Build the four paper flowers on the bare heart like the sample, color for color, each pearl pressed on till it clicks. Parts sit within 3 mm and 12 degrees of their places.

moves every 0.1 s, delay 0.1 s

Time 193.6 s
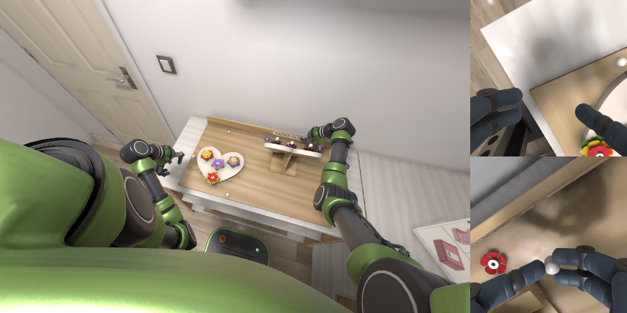C559 R603685375502600502575500434007t500489629i512512631m488512630e581634283 L426674336500600500572500569053t500536633i512466634m488465635e453655256

R446465509502494498500i500497499m500498499
R443470512501494498500
R441475514500494498500
R440480516499495499500
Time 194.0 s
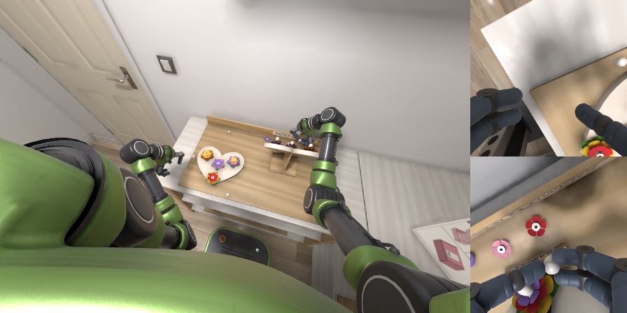C559 R586674378504600504579500439007t500488629i512512631m488512630e575635284 L426674336500600500572500569053t500536633i512466634m488465635e453655256

R439485517499495499500
R438490516498496500500
R437494512498496500500
R436498507498497501500t500502499
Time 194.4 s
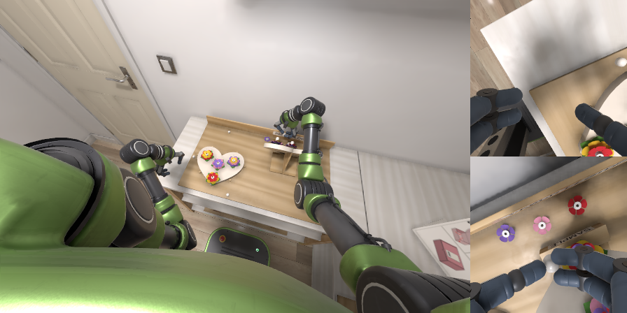C559 R562668385505600503583497444006t500489629i512511630m488512630e564631290 L427674336500600500572500569053t500536633i512466634m488465635e453655256

R435502500498497501500t500502500i500499499
R436504492498498501500t500501500
R438507484498498501500
R441510478499498501500
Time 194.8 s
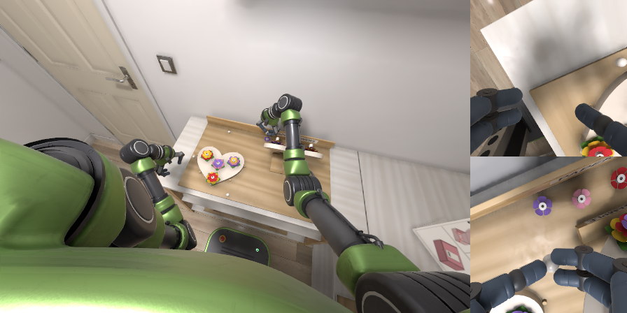C559 R542669385505600500585496447005t500489629i512511630m488512630e557630291 L427674336500600500572500569053t500536633i512466634m488465635e453655256

R444511472
R446512465500499502500
R450511460
R453512456500500502500
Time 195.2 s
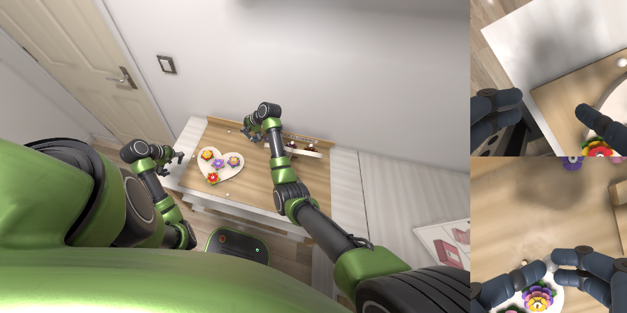C559 R521673377504600499586496449005t500489629i512511630m488512630e549635284 L427674336500600500572500569053t500536633i512466634m488465635e453655256

R456512454500500502500
R458513452500499502500
R464514454501499502500
R471516460501500502500
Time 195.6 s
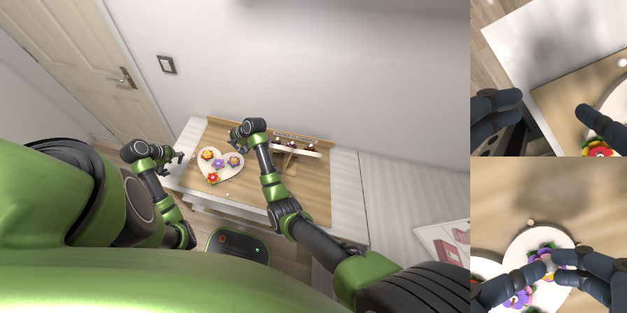C559 R505677361502600500586498449005t500489629i512511630m488512630e544642272 L427674336500600500572500569053t500536633i512466634m488465635e453655256

R482513472
R491508485
hold
hold
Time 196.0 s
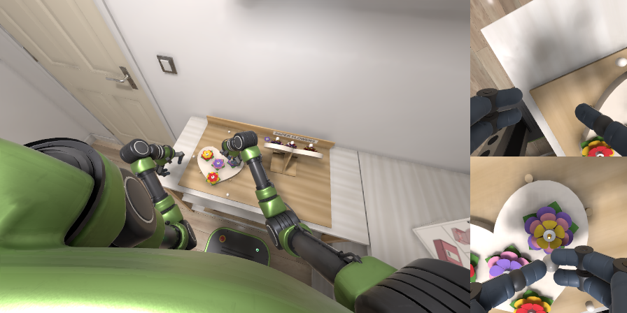C559 R497682350500600501586500449005t500489629i512511630m488512630e544647263 L427674336500600500572500569053t500536633i512466634m488465635e453655256

hold
hold
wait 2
R501499499
hold
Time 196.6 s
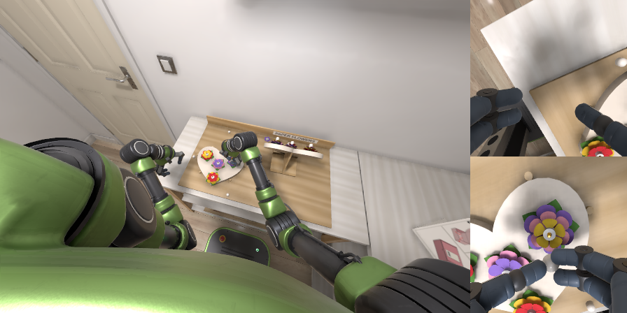C559 R497682350500600500586500449005t500489629i512511630m488512630e544647263 L427674336500600500572500569053t500536633i512466634m488465635e453655256

hold
R507503508
R511506515
R511508515
R506507507
R502507501
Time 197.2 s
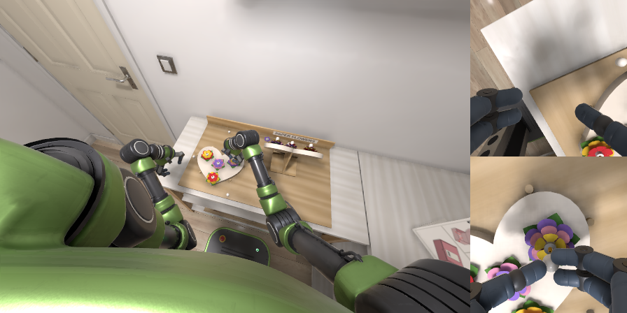C559 R500684354500600500586500449005t500489629i512511630m488512630e544646266 L427674336500600500572500569053t500536633i512466634m488465635e453655256

R501506499
R500506498
R500505499
hold
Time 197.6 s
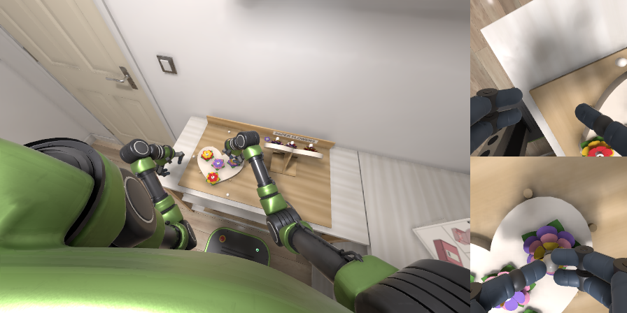C559 R500686355500600500586500449005t500489629i512511630m488511630e545646266 L427674336500600500572500569053t500536633i512466634m488465635e453655256

R501502499
Rt500502499m500499500
Rt500503499
R501501498
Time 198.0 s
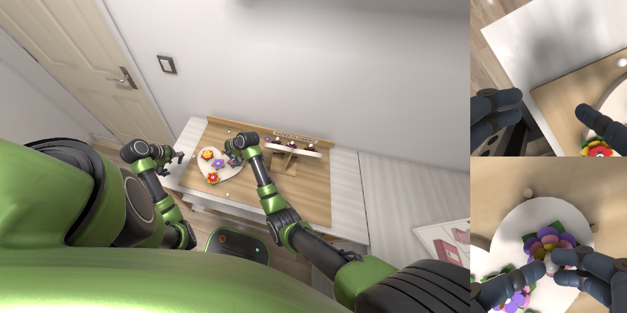C559 R500687355500600500586500449006t500489629i512511630m488512630e545646266 L427674336500600500572500569053t500536633i512466634m488465635e453655256

Rt500502499i500499500
Rt500501500m500499500
Rt500499500i500501500m500501500
Rt500497500i500502500m500502500
Rt500496500i500504500m500504500
Rt500495500i500505500m500505500
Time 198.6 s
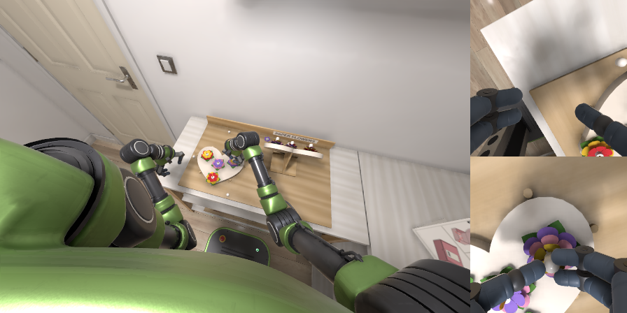C559 R500687355500600500586500449007t500488629i512511630m488512630e545646266 L427674336500600500572500569053t500536633i512466634m488465635e453655256

Rt500491500i500509500m500507500
Ri500507501
Rm500504501
hold
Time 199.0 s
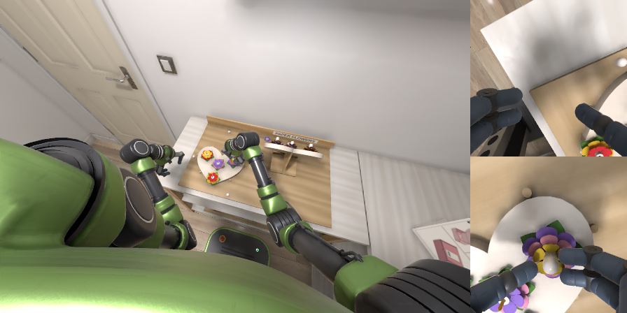C559 R500688355500600500586500449024t500479629i512520630m488519630e545646265 L427674336500600500572500569053t500536633i512466634m488465635e453655256

hold
R502495499
R503490499
R502485499
